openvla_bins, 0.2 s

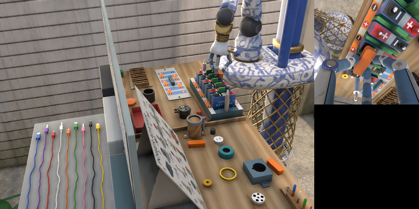R 279 -158 1516, -3 84 54, -98 8 -17, 27, tips 0 -25 147, 19 10 146, -15 10 146. Base. Camera 838, -5 -84 -54

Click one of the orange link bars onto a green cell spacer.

128 130 129 128 128 128 21 128 128 128 129 127 128 127 128 129 128 128 128
